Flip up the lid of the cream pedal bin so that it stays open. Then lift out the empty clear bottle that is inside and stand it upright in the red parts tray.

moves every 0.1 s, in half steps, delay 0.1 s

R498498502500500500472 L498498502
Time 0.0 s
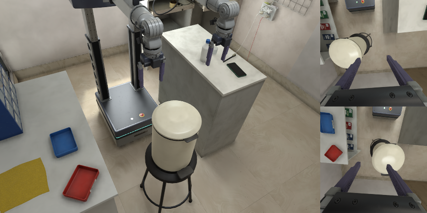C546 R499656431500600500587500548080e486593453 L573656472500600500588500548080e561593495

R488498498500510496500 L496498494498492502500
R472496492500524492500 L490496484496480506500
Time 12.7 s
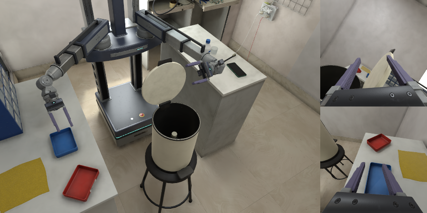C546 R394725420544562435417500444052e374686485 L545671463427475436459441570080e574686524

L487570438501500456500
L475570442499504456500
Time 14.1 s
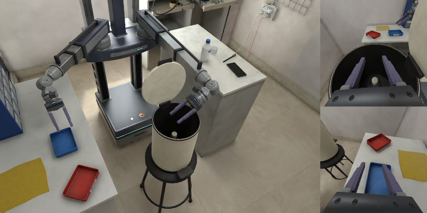C546 R394725420544562435417500444052e374686485 L527713431424543452446498584052e563686484

L498504498500502496500
hold
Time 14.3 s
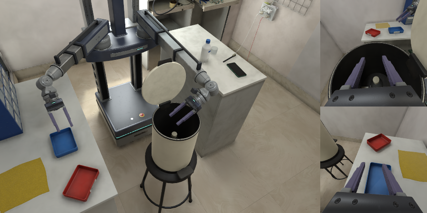C546 R394725420544562435417500444052e374686485 L527715430425545453447500585052e562686482

hold
L498512502502502494500
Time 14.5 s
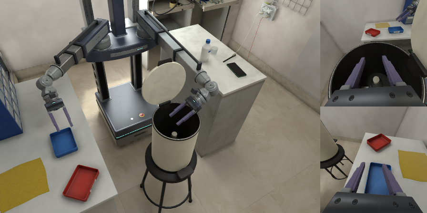C546 R394725420544562435417500444052e374686485 L527715430424545453447500585052e562686482

L498528502508504486500
L498548502512508476500
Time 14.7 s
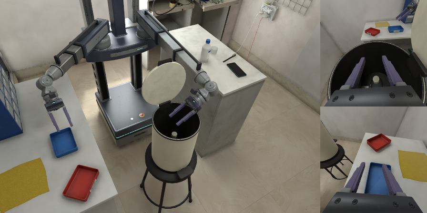C546 R394725420544562434417500444052e374686485 L526716430425548454448500585052e562686482

L500560504516510470500
L504568506518510464500
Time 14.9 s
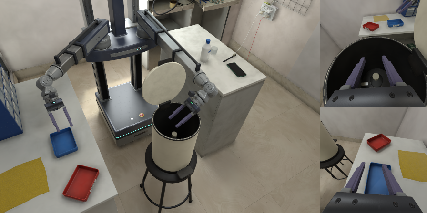C546 R394725420544562435417500444052e374686485 L526721430428556458450500587052e561686480

L508568508520510464500
L512562508518510464500
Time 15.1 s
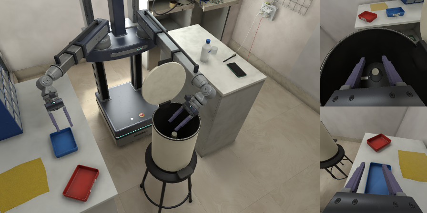C546 R394725420544562435417500444052e374686485 L526728431434566464453501588052e558686477

L514552508518510466500
L512540508514508474500
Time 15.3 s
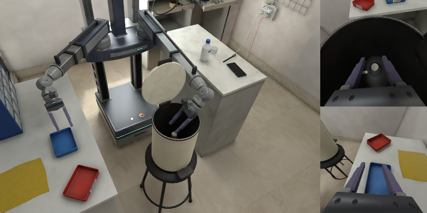C546 R394725420544562435417500444052e374686485 L528734431442576471456500590052e555686473

L510526506510504482500
L506512504504502490500
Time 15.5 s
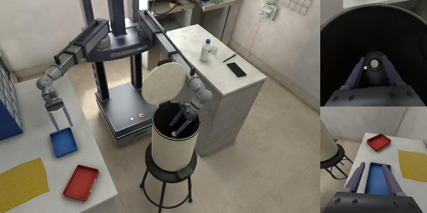C546 R394725420544562435417500444052e374686485 L529737432448582476458500591052e552686471

hold
hold
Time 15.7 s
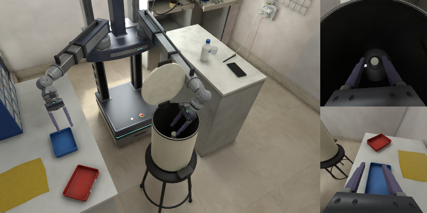C546 R394725420544562435417500444052e374686485 L530738432450584477459500591052e551686470

L498498500
hold
R500504500 L498502500
R500516500e502520502 L496516500e498520500
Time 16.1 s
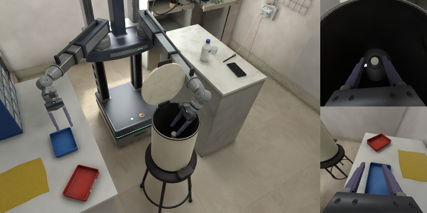C546 R394725420544562434417500444052e374686485 L530739432450584478459500591052e551686470

R502534500e502536502 L496534500e498536500
R500548502e502546502 L498548500e496546500
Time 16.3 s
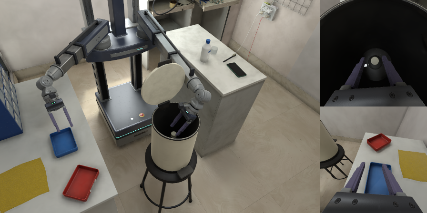C546 R394726420544562434417500444052e374687485 L530740432450584477459500591052e551687470

R500550502e502552502 L498548500e500552500
R500538502e500540502 L500538500e500540500
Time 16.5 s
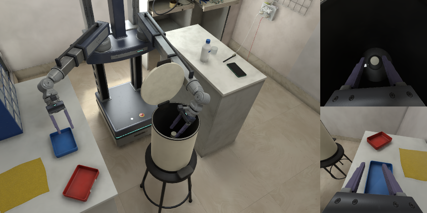C546 R394730420544562435417500444052e374692485 L529744432450584478459500591052e551692470

R500518502e502522502 L502520502e502522500
hold
